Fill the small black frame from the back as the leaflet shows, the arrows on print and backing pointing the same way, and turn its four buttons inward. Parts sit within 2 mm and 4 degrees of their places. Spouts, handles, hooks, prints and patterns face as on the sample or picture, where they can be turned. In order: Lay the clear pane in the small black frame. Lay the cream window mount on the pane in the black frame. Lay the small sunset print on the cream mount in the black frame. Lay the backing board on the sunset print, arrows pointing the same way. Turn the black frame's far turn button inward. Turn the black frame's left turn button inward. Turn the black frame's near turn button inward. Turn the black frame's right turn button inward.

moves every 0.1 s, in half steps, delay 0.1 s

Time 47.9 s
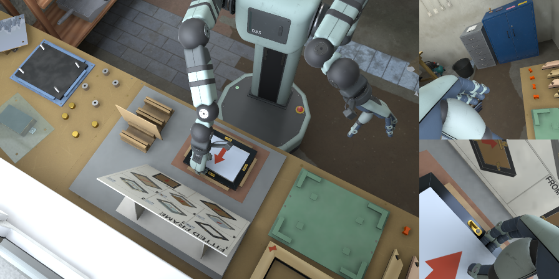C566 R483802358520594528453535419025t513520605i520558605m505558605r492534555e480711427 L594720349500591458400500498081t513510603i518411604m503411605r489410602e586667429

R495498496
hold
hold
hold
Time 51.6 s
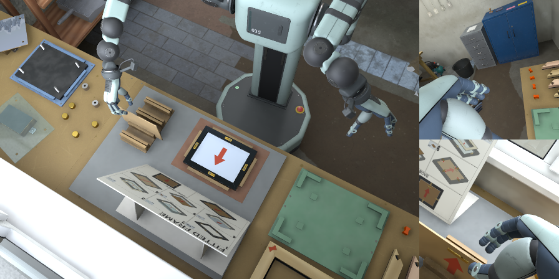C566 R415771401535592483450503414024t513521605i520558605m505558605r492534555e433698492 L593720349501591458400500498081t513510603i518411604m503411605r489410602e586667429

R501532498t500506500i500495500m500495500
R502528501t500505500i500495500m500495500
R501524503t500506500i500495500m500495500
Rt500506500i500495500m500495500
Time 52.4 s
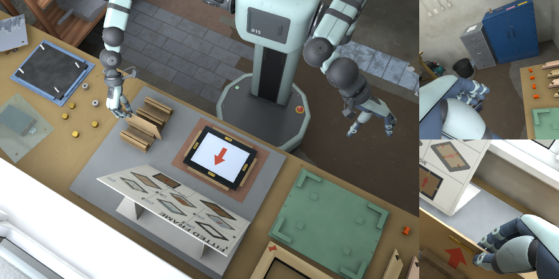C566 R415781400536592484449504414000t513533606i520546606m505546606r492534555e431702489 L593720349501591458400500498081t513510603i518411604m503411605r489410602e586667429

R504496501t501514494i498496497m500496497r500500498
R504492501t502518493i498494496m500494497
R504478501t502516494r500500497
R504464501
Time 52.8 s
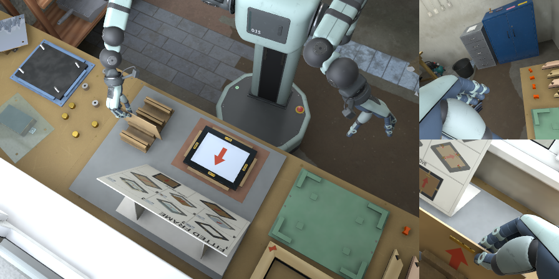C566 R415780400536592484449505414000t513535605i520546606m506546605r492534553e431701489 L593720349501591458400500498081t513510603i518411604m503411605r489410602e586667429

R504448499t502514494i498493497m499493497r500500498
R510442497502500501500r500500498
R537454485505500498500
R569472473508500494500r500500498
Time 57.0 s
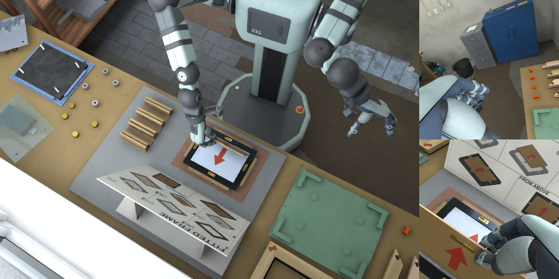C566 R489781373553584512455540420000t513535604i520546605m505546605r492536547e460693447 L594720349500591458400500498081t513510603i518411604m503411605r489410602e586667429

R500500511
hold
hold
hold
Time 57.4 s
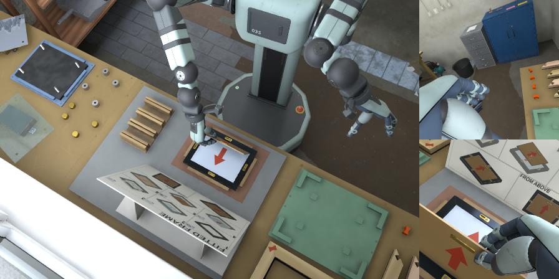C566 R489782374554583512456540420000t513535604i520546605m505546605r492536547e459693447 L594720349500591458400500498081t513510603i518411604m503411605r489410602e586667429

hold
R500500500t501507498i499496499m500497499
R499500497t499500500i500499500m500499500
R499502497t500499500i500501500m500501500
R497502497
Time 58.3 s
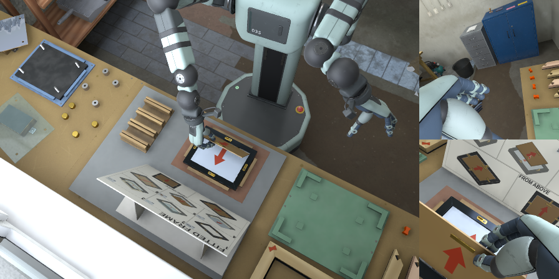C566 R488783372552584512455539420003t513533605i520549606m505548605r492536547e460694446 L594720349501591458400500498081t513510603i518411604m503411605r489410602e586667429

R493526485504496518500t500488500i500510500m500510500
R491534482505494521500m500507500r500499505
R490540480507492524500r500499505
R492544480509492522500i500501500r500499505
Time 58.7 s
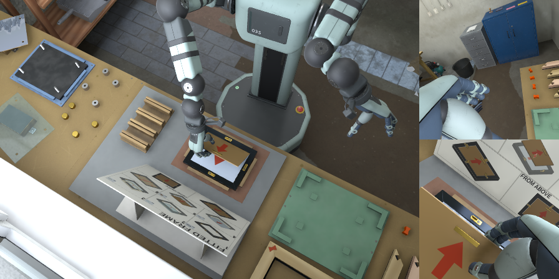C566 R486789368540590517453536420025t513521605i520559606m505558605r492535552e466696440 L594720349501591458400500498081t513510603i518411604m503411605r489410602e586667429

R493544485508492520500i500499500
R495540485507492517500r500500501
R492532487507494515500
R493524489507496511500
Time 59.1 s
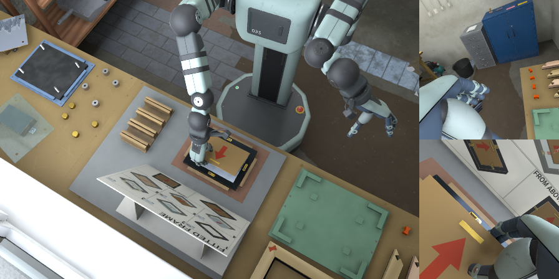C566 R484798364526594524453534419026t513520605i520559606m505559605r492534556e475703432 L594720349500591458400500498081t513510603i518411604m503411605r489410602e586667429

R493518489504498508500
R494514492502498505500
R493508491
R492504493
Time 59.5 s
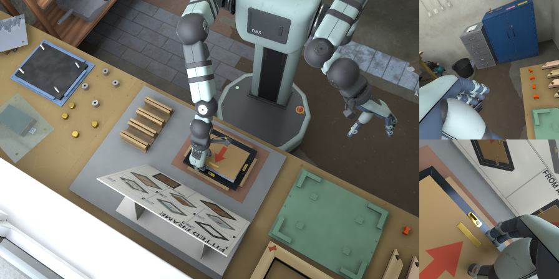C566 R482802362520594528452534419026t513520605i520559606m505559605r492534556e479708428 L594720349500591458400500498081t513510603i518411604m503411605r489410602e586667429

R493502491
R493500491
R491498490
R493498491i500501500
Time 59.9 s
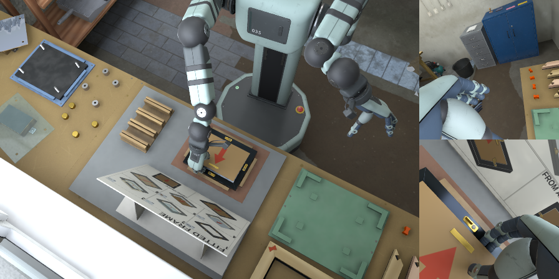C566 R481802360520594528452534419025t513520605i520558605m505559605r492534556e480710427 L594720349500591458400500498081t513510603i518411604m503411605r489410602e587667429

R495498496
R498498499
hold
hold
Rm498497501
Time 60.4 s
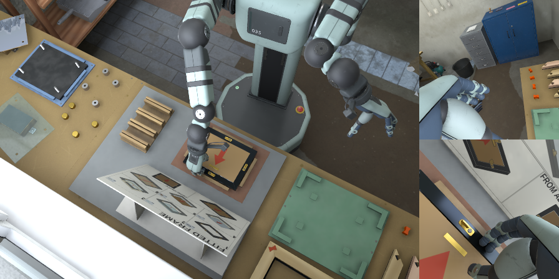C566 R480802358520594528452534419026t513520605i520558605m505559605r492534556e480711427 L594720349500591458400500498081t513510603i518411604m503411605r489410602e586667429

Rm498494498
hold
Rm500494498
Rm500494498
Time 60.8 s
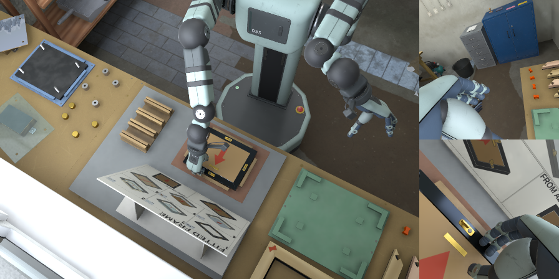C566 R480802358520594528452534419023t513520605i520558605m504553604r492534556e480711427 L594720349500591458400500498081t513510603i518411604m503411605r489410602e586667429

Rm500494497
Rm500494497
Rm500495497
Rm500495497
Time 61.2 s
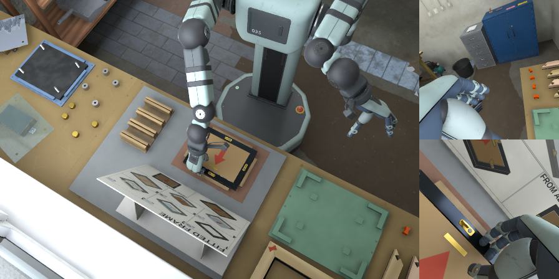C566 R480802358520594528452534419019t513520605i520558605m504546601r492534556e480711427 L594720349500591458400500498081t513510603i518411604m503411605r489410602e586667429

Rm500495497
Rm500495497
Rm501495497
R499496502498500499500m501489491
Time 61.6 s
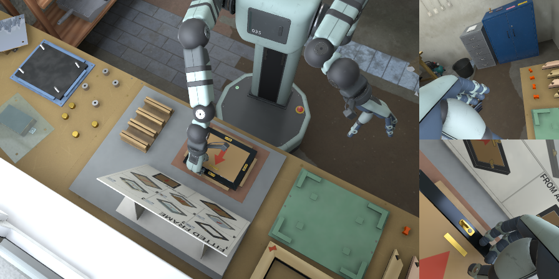C566 R480802358520594528452534419016t513520605i520559605m504540597r492534556e480711427 L594720349500591458400500498081t513510603i518411604m503411605r489410602e586667429

R499486497493502495500m500490491
R499476491488504492500m500490490
R508478482480508485500m500492490
R523490476475510481500m501495491
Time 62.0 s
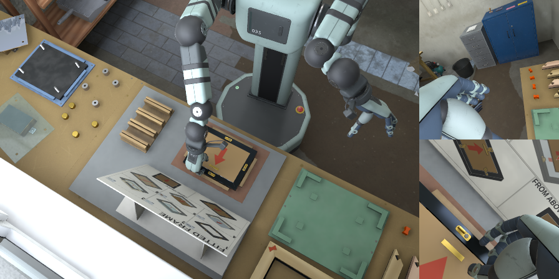C566 R480800357523594524452532418011t513520605i520559605m504529588r492534556e478710428 L594720349500591458400500498081t513510603i518411604m503411605r489410602e586667429

R528500476475510481500m501497493
R526510481481508483500m500499495
R519516494487504489500m500500495
R514518509m500501496
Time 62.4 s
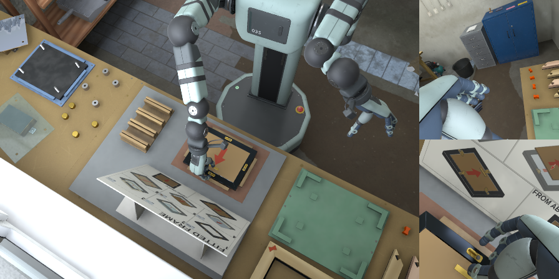C566 R486800351538592506451525417009t513520605i520559605m505524577r492534556e472711429 L594720349500591458400500498081t513510603i518411604m503411605r489410602e586667429

R512510519m500501496
R513502524m500501496
R509498522m500501496
R507498524m500501496
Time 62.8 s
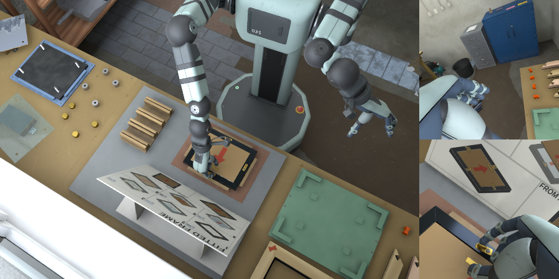C566 R488802354539592504451524416010t513520605i520560606m505525571r492534556e471710430 L594720349500591458400500498081t513510603i518411604m503411605r489410602e587667429

R503498516m500501496
Rm500501496
Rm500502496
Rm500502496
Rm500502496
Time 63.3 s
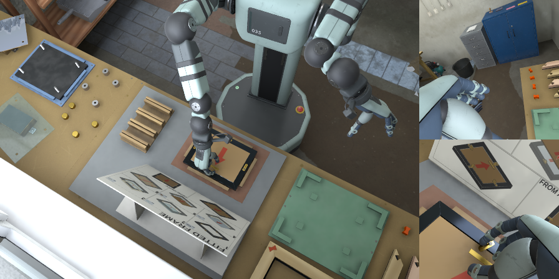C566 R489802356538592504451524416010t513520605i520559606m505527566r492534556e470709431 L594720349500591458400500498081t513510603i518411604m503411605r489410602e586667429

R500500506m500502497
R499500510m500502498e490504503
R497498514
R497500514
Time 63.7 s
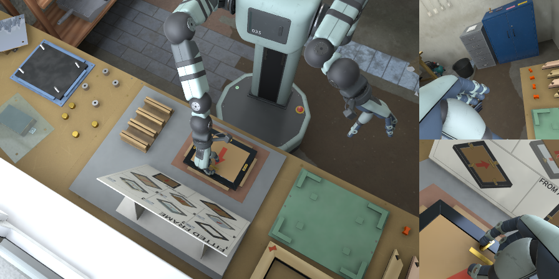C566 R489803357538592504451524416012t513520605i520559606m505530561r492534556e470709431 L594720349500591458400500498081t513510603i518411604m503411605r489410602e586667429

hold
hold
hold
R506484500
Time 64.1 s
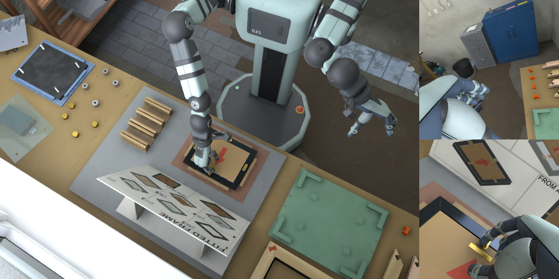C566 R489803358538592504451524416012t513520605i520559605m505530561r492534556e469708432 L594720349500591458400500498081t513510603i518411604m503411605r489410602e586667429

R520472498499500497500
R552474503494502492500
R583490510490504486500
R603498515488506481500
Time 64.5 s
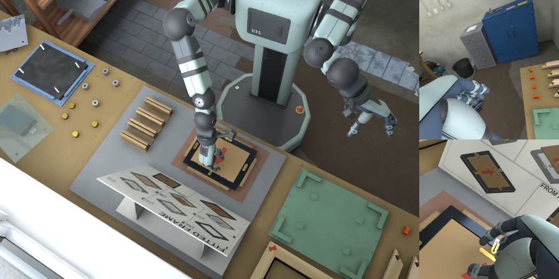C566 R496799359542591502451524416012t513520605i520559605m505530561r492534556e470706432 L594720349501591458400500498081t513510603i518411604m503411605r489410602e586667429

R605502514488506479500
R597506513490506482500
R580510513491504484500
R542516513
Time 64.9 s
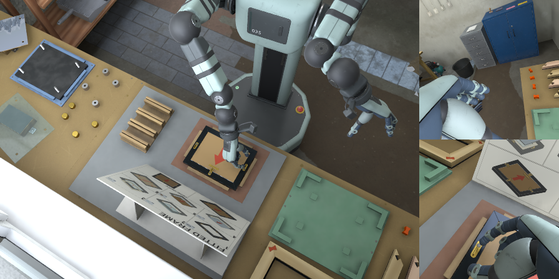C566 R517800361554584493451524416012t513520605i520559605m505530561r492534556e474707430 L594720349500591458400500498081t513510603i518411604m503411605r489410602e586667429

R506520513
R485514514
R478504514
R479498512
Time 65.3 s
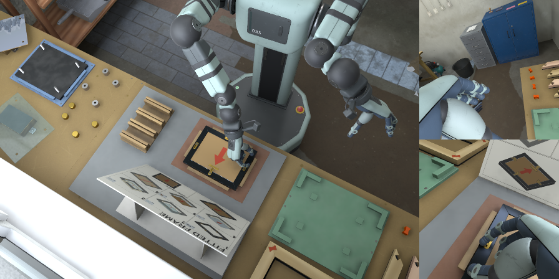C566 R519803363556582492452524416012t513520605i520559605m505530561r492534556e474710429 L594720349500591458400500498081t513510603i518411604m503411605r489410602e586667429

R478498507
hold
R493500502
hold
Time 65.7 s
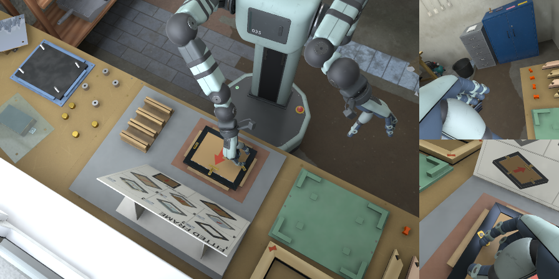C566 R516803364556583492452524416012t513520605i520558605m505530561r492534556e471709430 L594720349500591458400500498081t513510603i518411604m503411605r489410602e586667429

hold
hold
R494500498
R489502494500502500500
R491502495
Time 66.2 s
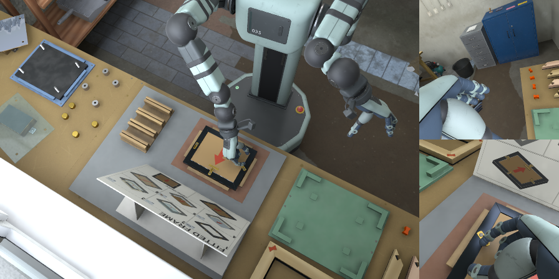C566 R515803363556583492452524416011t513520605i520558605m505530561r492534556e471709430 L594720349500591458400500498081t513510603i518411604m503411605r489410602e586667429

hold
hold
R499498502
R499496502
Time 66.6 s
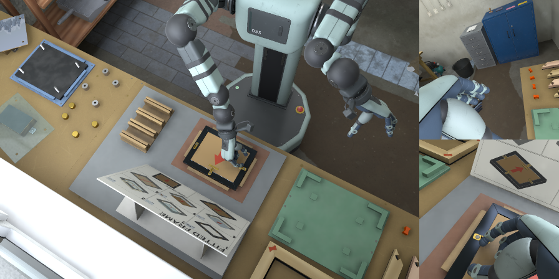C566 R514804363556583491451524416011t513520605i520558605m505530561r492534556e471710430 L594720349500591458400500498081t513510603i518411604m503411605r489410602e586667429

R500486506
R501476515499500497500
R492476540498500495500
R481486566494502492500
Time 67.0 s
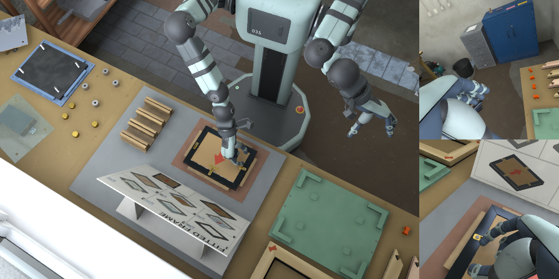C566 R514801364557582491451524416012t513520605i520558605m505530561r492534556e470708431 L594720348500591458400500498081t513510603i518411604m503411605r489410602e586667429

R470494587493502491500
R464498598493502489500
R464500598493502489500
R469504589495504490500
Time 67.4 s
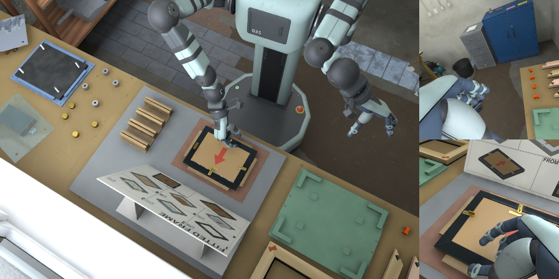C566 R508800382562577486451524416012t513520605i520559605m505530561r492534556e459704439 L594720349500591458400500498081t513510603i518411604m503411605r489410602e586667429

R479514560496502492500
R486524529
R488520504
R487510489
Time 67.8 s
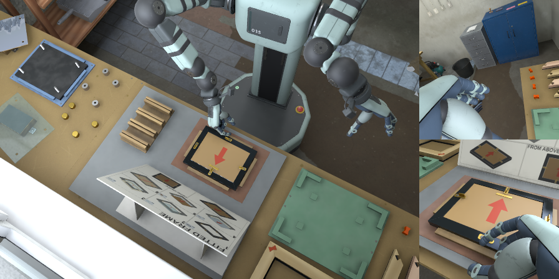C566 R503803392565574484451524416012t513520605i520559605m505530561r492534556e448707446 L593720349500591458400500498081t513510603i518411604m503411605r489410602e586667429

R486502485
R486500487
R488500485
R493500485
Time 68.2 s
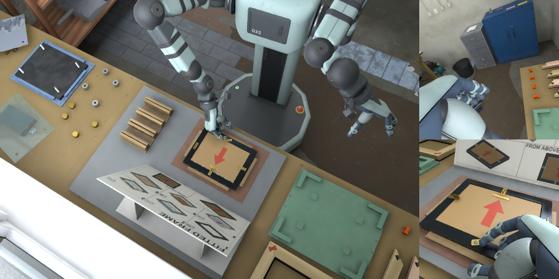C566 R500804389565574484452524416011t513520605i520558605m505530561r492534556e447709446 L594720349500591458400500498081t513510603i518411604m503411605r489410602e586667429

R498498489
hold
hold
hold
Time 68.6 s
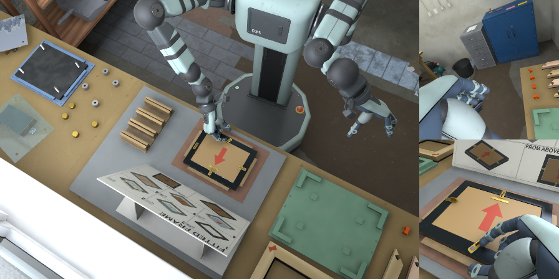C566 R500804387565574484451525416011t513520605i520558605m505530561r492534556e447709446 L593720349501591458400500498081t513510603i518411604m503411605r489410602e586667429

R501500496
R503502492
hold
hold
R501500503
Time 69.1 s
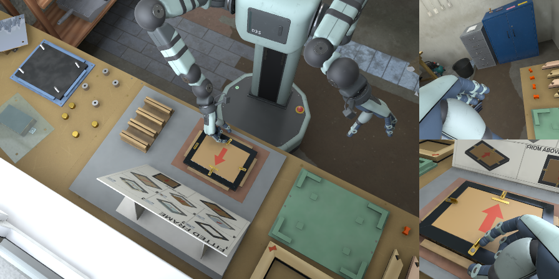C566 R500804386565574484451524416011t513520605i520558605m505530561r492534556e448709445 L593720349501591458400500498081t513510603i518411604m503411605r489410602e586667429

hold
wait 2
R502500501500502500500
hold
R502498501
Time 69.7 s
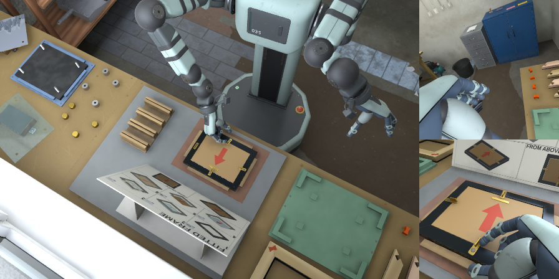C566 R500804386565574484451524416012t513520605i520558605m505530561r492534556e448709445 L593720349501591458400500498081t513510603i518411604m503411605r489410602e586667429

R500498500
hold
hold
R494484504
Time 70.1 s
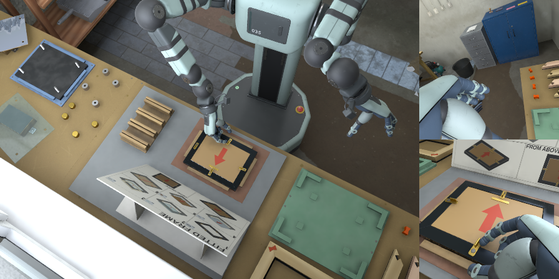C566 R500804386565574483451524416012t513520605i520558605m505530561r492534556e448709445 L594720349501591458400500498081t513510603i518411604m503411605r489410602e586667429

R483472505e486486523
R451478502
R418490497
R394498493
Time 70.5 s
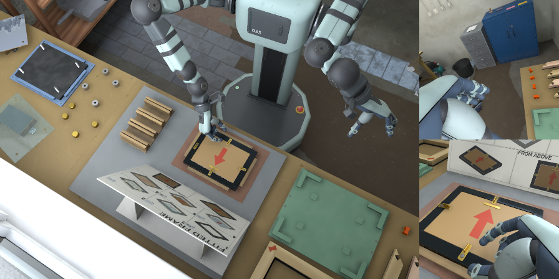C566 R493800386565574483451524417012t513520605i520559605m505530561r492534556e445707449 L594720349500591458400500498081t513510603i518411604m503411605r489410602e586667429

R388500493
R398506494
R419510495
R460516494
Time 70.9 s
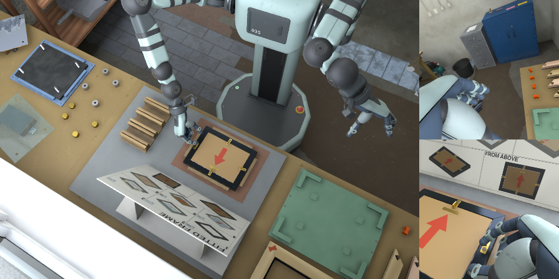C566 R472801384565574483451524416012t513520605i520559605m505530561r492534556e436709459 L593720349501591458400500498081t513510603i518411604m503411605r489410602e586667429

R494518492
R517514489
R522504486
R524498492
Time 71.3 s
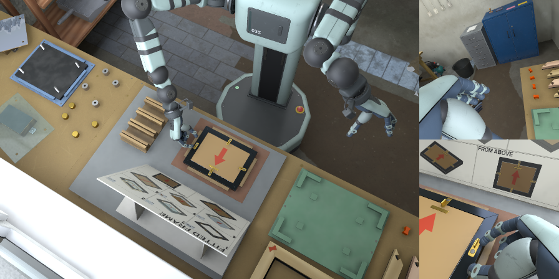C566 R469804382565574484451525416012t513520605i520559605m505530561r492534556e436713458 L593720349501591458400500498081t513510603i518411604m503411605r489410602e586667429

R525498496
hold
hold
hold
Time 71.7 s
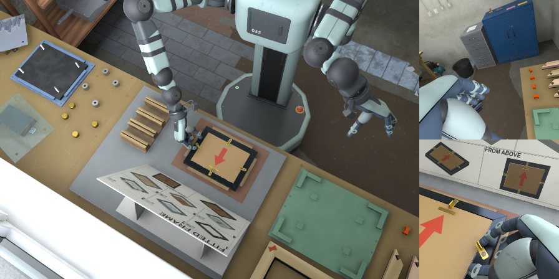C566 R473804380565574483451524416012t513520605i520559605m505530561r492534556e437712456 L593720349501591458400500498081t513510603i518411604m503411605r489410602e586667429

R506498502
R511498504
R513498505
R511498504
R508498503
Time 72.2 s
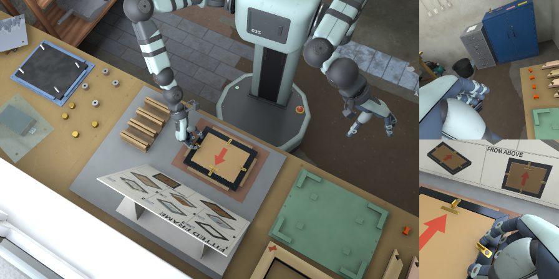C566 R475804381565574484451524416012t513520605i520559605m505530561r492534556e438712455 L593720349501591458400500498081t513510603i518411604m503411605r489410602e586667429

hold
hold
hold
R499486497t500497500i500502500m500511532
R496472494t500494500i500506500m500528542
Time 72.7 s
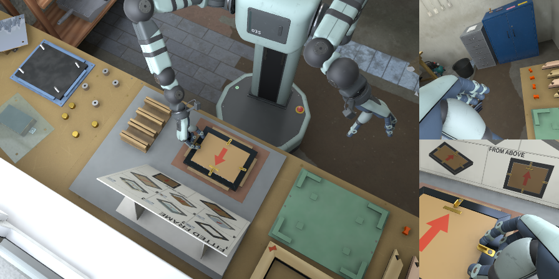C566 R476804381565574483451524416012t513520605i520559605m505530561r492534556e438712455 L593720349501591458400500498081t513510603i518411604m503411605r489410602e586667429

R482450496499500497500t500491500i500510500m501533536
R468434501498502495500t500489500i500511500m501527514
R456422506498502495500t500490500i500509500m500522505
R451418506498502495500m500514502
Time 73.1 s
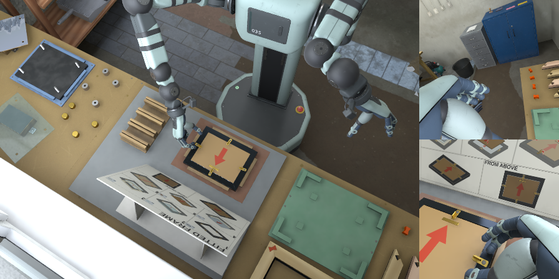C566 R472795380566573483451525417040t513512605i520568606m505560603r492534556e437707460 L594720349500591458400500498081t513510603i518411604m503411605r489410602e586667429

R449416506498502493500
R454420505498502493500
R462434506498500495500
R471452505499500496500
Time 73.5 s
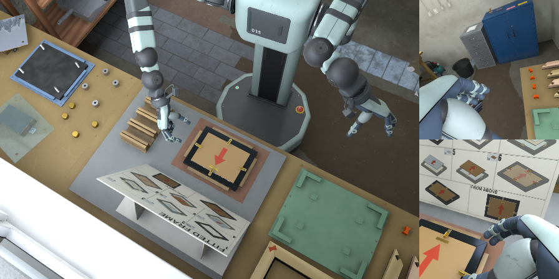C566 R462778381569570480451526417056t513505605i520573606m505574605r492534556e435701471 L593720349501591458400500498081t513510603i518411604m503411605r489410602e586667429

R484472503499500497500
hold
hold
hold
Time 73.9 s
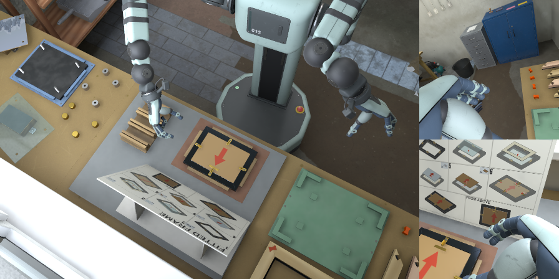C566 R458772381570568480451526417056t512505605i520574606m505574605r492534556e435699475 L593720349501591458400500498081t513510603i518411604m503411605r489410602e586667429

hold
hold
R504500499
hold
R504498501
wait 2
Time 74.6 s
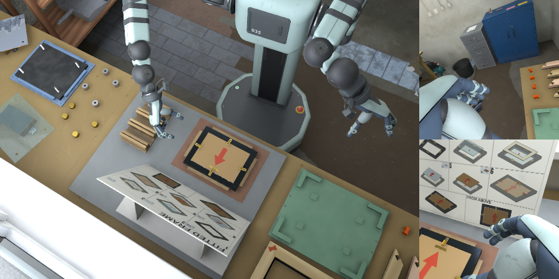C566 R458772381570568480451526417056t512505605i520574606m505574605r492534556e435699475 L593720349501591458400500498081t513510603i518411604m503411605r489410602e586667429

hold
hold
hold
hold
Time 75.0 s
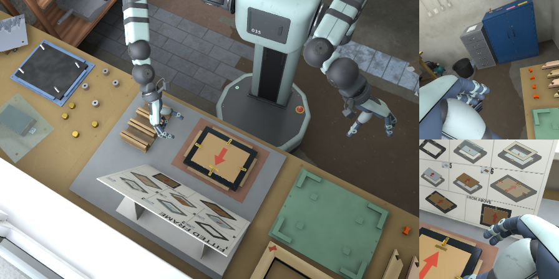C566 R458772381570568480451526417056t512505605i520574606m505574605r492534556e435699475 L593720349501591458400500498081t513510603i518411604m503411605r489410602e586667429

hold
hold
hold
hold
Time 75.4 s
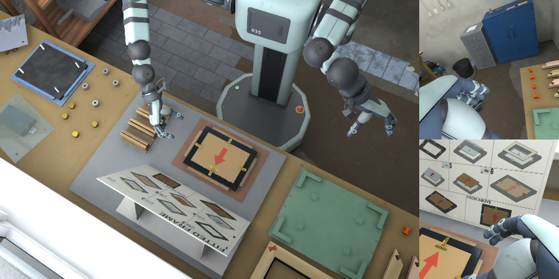C566 R458772381570568480451526417056t512505605i520574606m505574605r492534556e435699475 L593720349501591458400500498081t513510603i518411604m503411605r489410602e586667429

done
